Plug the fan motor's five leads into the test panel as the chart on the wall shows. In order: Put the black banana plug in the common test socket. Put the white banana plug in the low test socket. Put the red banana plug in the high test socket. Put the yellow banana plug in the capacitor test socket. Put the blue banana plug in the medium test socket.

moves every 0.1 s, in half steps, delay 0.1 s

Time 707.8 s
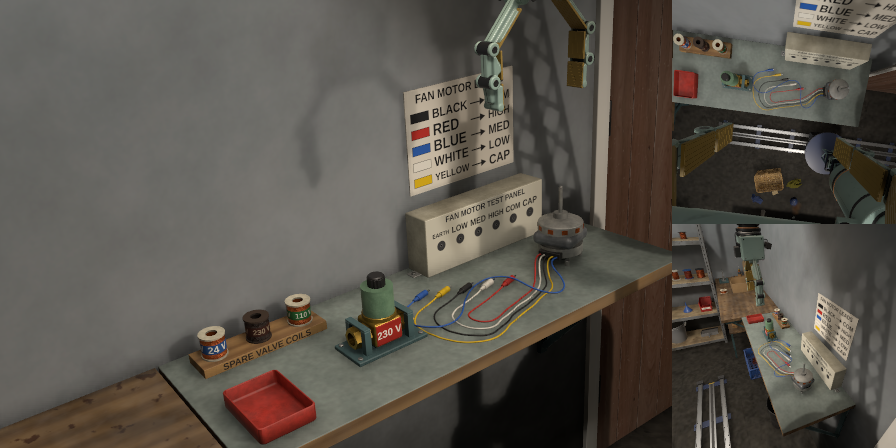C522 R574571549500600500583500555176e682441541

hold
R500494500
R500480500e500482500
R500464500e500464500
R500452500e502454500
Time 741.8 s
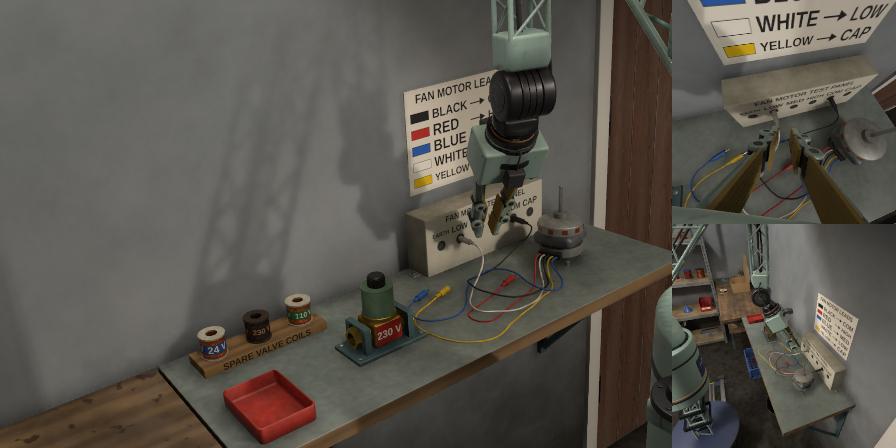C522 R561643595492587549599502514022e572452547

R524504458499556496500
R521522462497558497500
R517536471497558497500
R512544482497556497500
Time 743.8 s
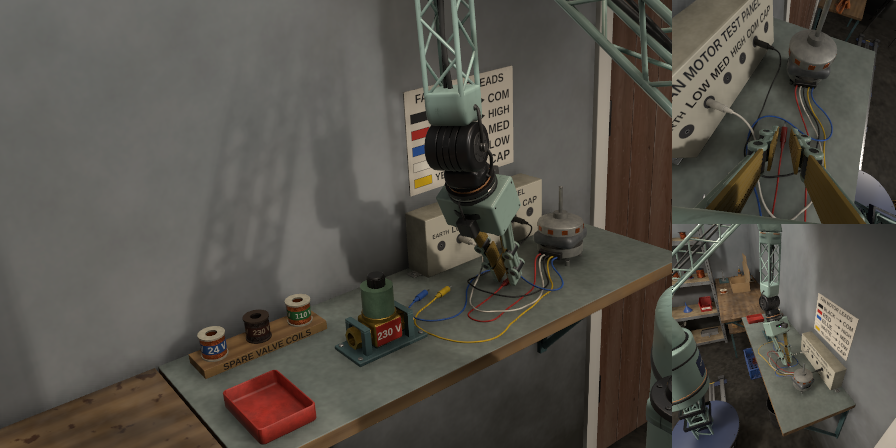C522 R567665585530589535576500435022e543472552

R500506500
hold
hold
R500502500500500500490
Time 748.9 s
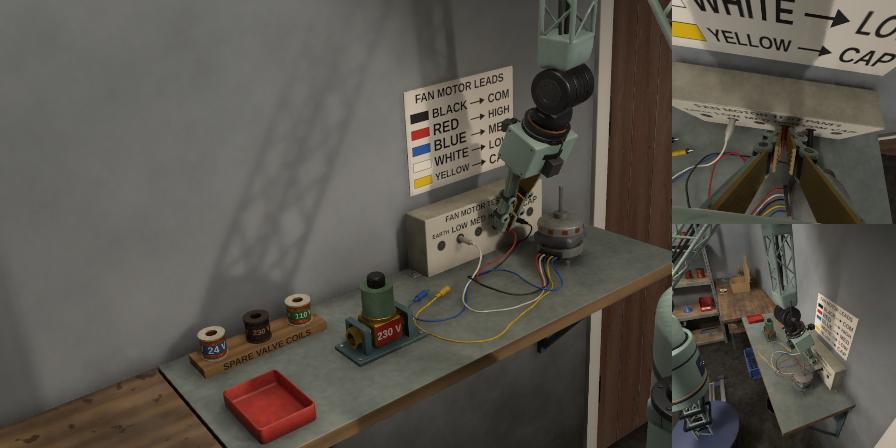C522 R574652622476590537583500556011e599462565

R497500505
R502498498
hold
hold
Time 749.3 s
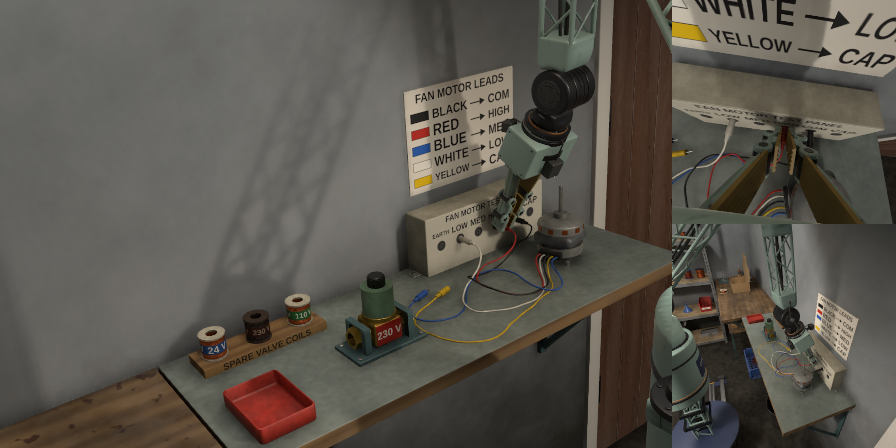C522 R574652622475588539583499556010e599462565

R500500498498500500500
hold
R500500498500500500511
hold
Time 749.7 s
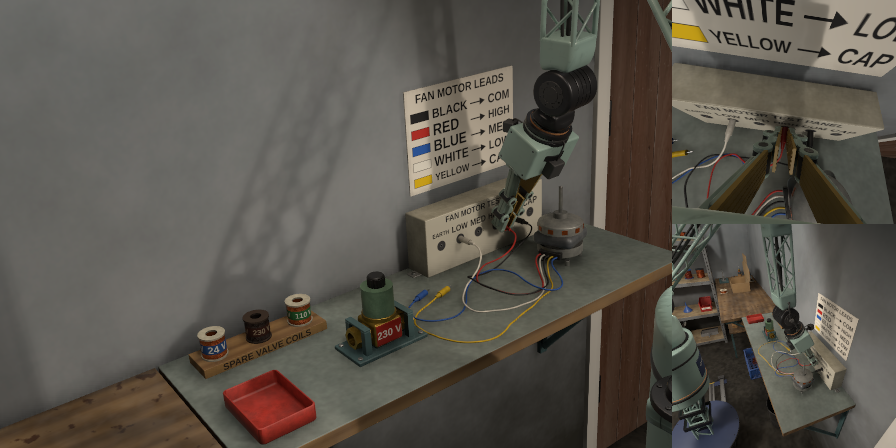C522 R574652622474588540583499555010e599462565

hold
hold
hold
hold
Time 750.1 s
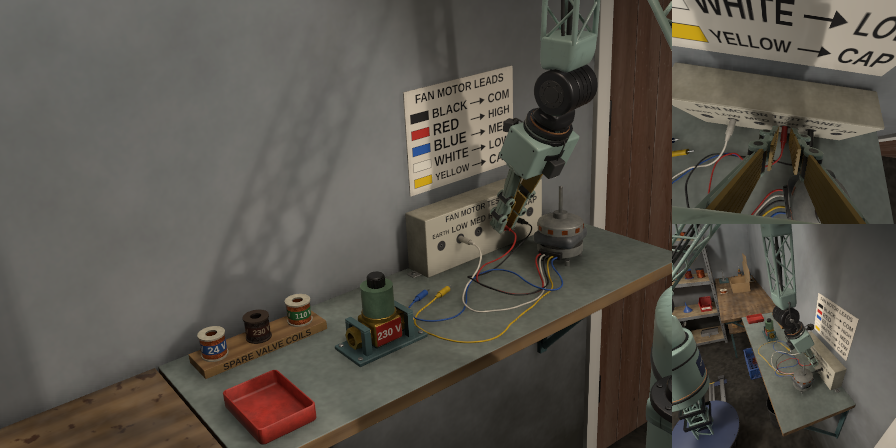C522 R574652621474589538583500556022e600462565

R500494500
R500480498
R498464489500506500500
R491452475502516500500
R479452465502524500500
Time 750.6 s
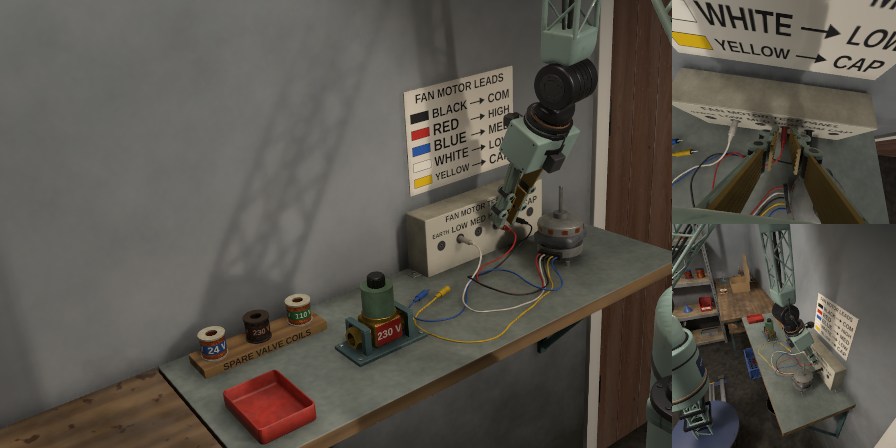C522 R574648621475589539584500554022e600458562

R471464456502528500500
R464480453502530500500
R458490451502532500500
R456494451502532500500
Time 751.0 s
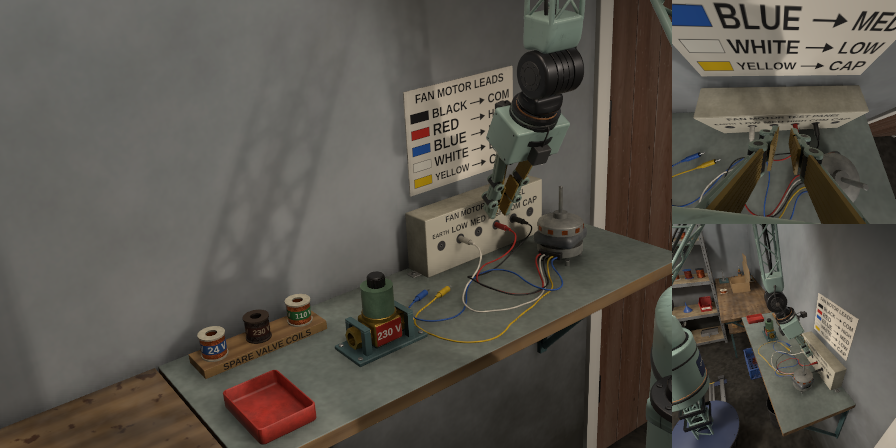C522 R568640612482588545593500536022e589450551

R451496452500534500500
R451498452500536498500
R450502452498536498500
R451506454498534500500
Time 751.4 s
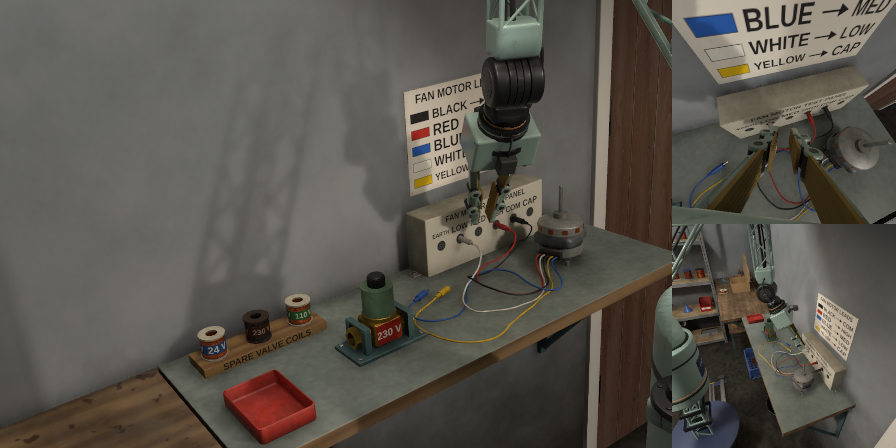C522 R558639601494587549599501511022e571449542

R451508456498534500500
R451512456496532499500
R450516458496532499500
R452518458494534501500
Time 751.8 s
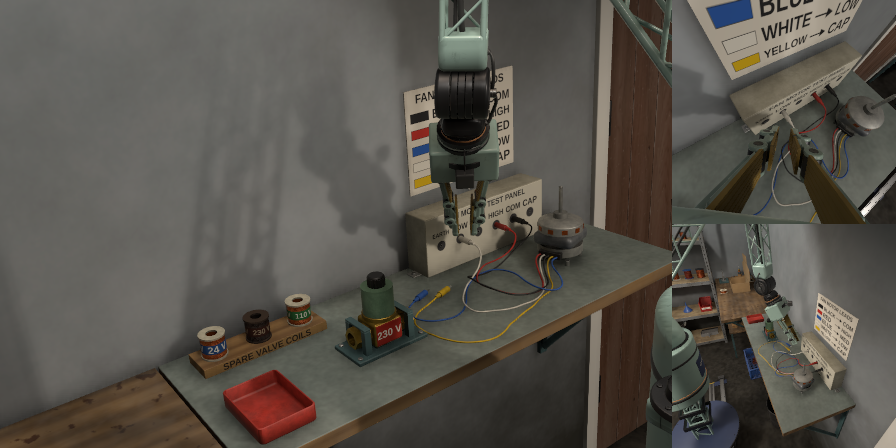C522 R547641591507587548599500486022e554450534

R452524460493534503500
R457532462493536503500
R464540467491538504500
R474542478490542506500
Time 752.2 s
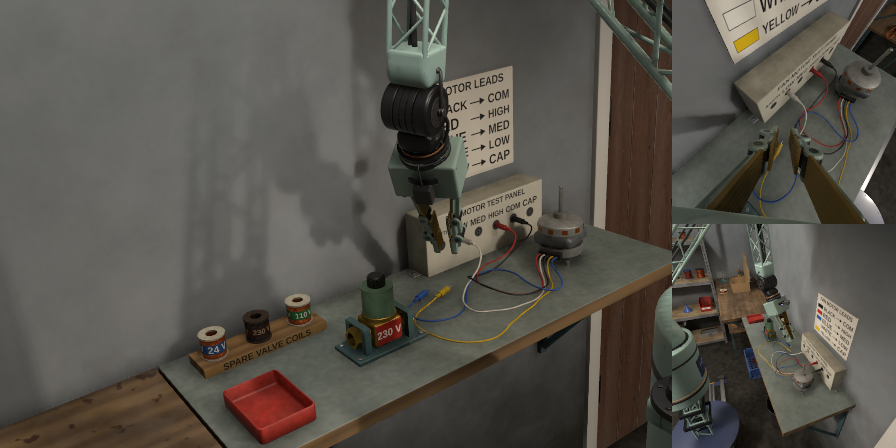C522 R537646582518589542592500460022e539455529

R488538489490538506500
R495528497493526505500
R500516500497514503500
R502506498
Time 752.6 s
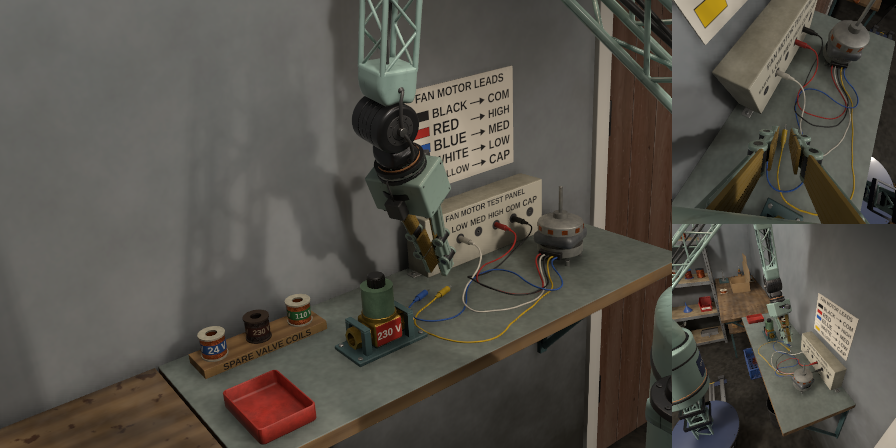C522 R533654579525592531578500437022e533462532

hold
hold
R500508500
R502520500
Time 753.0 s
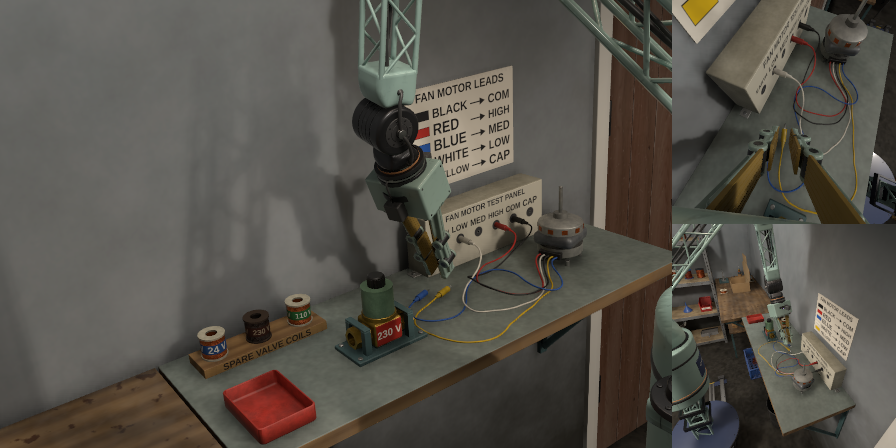C522 R533655579525592530576500435022e533463532

R502532500498500500500
R502538500
R500538500
R500532500
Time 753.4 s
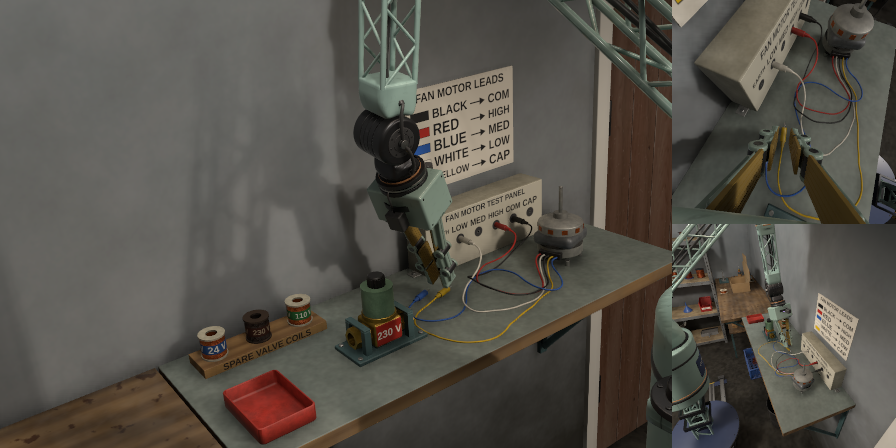C522 R533661579525592529576499435022e530468536

R500522500
R500512502
R500504500
hold
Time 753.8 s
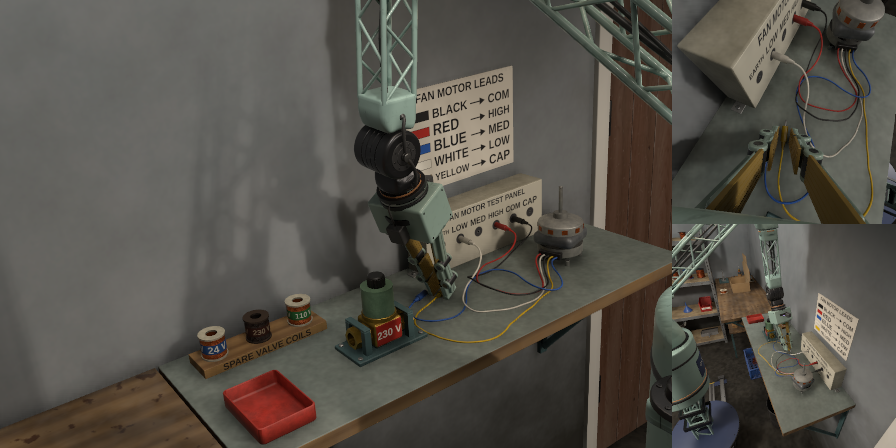C522 R533666579525592529576500435022e527472539

hold
R500502500500498500478
R500500500
R500500500500500500500
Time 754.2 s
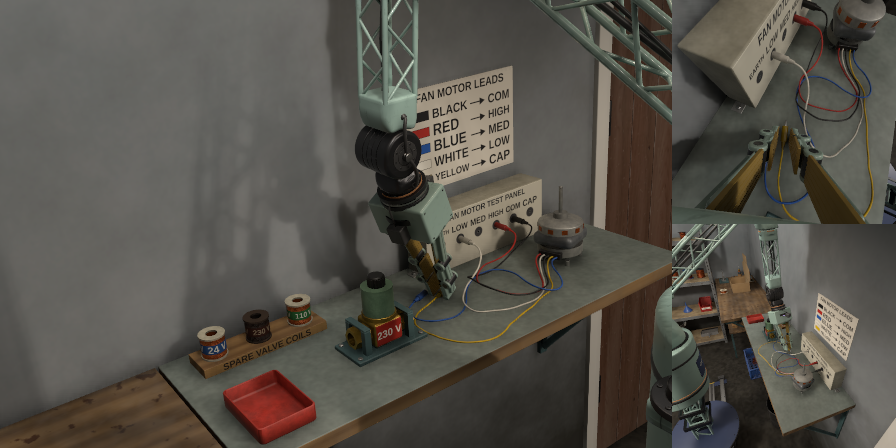C522 R533666579525592530577500436022e527472539

hold
hold
hold
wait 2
R500492500
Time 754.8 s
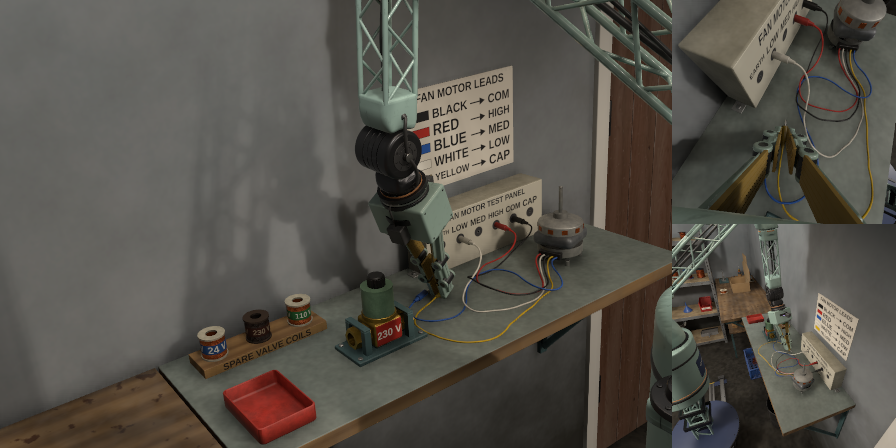C522 R533666579525592530577500436010e527472539

R502480500500496500500
R505462503502484498500
R512448511505470497500
R523442517507460495500
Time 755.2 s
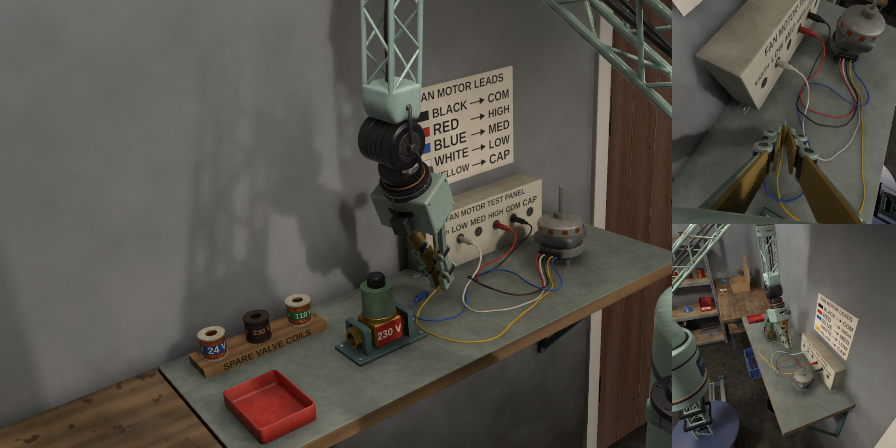C522 R534660579523592533582500443010e530468536

R531444526507456495500
R538452531507458497500
R545458535507460497500
R548464540504462499500
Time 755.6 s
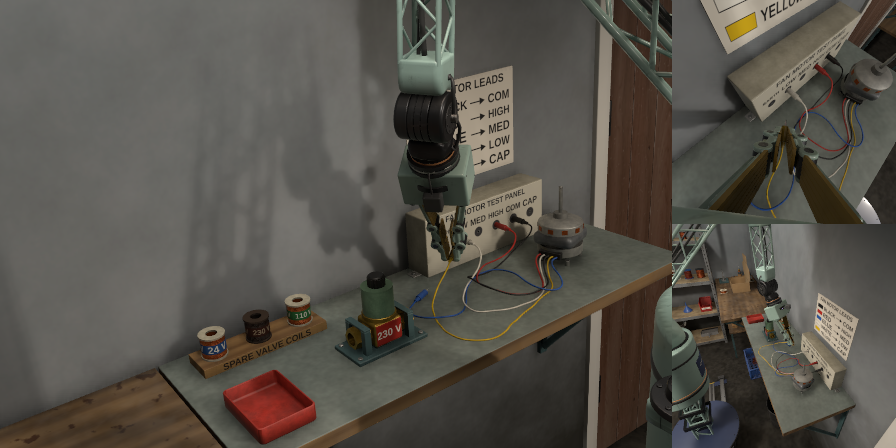C522 R541649585512590543596500472010e542458534

R550470542504462499500
R552478543502462500500
R552482543500462500500
R552486543498464500500
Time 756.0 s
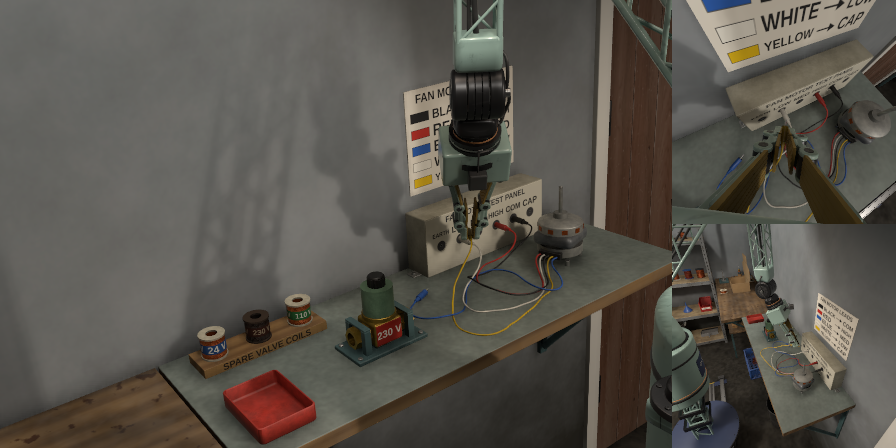C522 R553643594499589546600500501010e560451539

R552488543498464500500
R552492543496466501500
R552492541496470501500
R552496543496474499500
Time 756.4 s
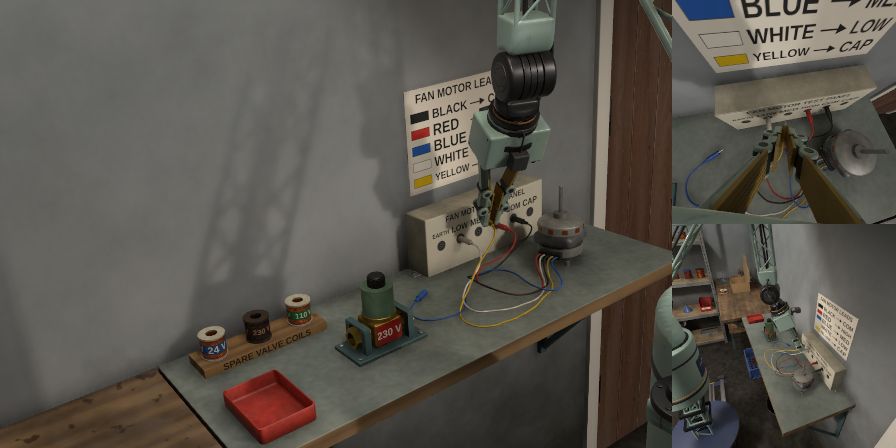C522 R564640604488590542596500527010e580449546

R550496542498476500500
R550500540498480498500
R548502540498484498500
R548504542498486498500
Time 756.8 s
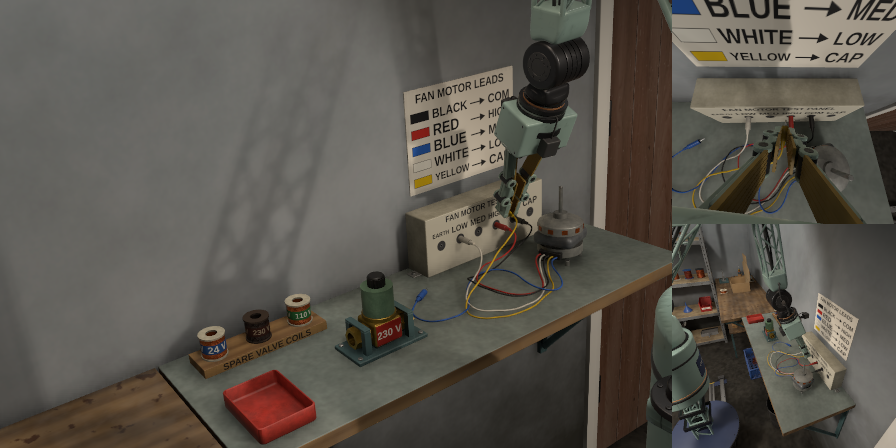C522 R575640612482591537590501543010e595449551

R550506542498488498500
R549508544500488498500
R551514545500488498500
R551518545500490498500
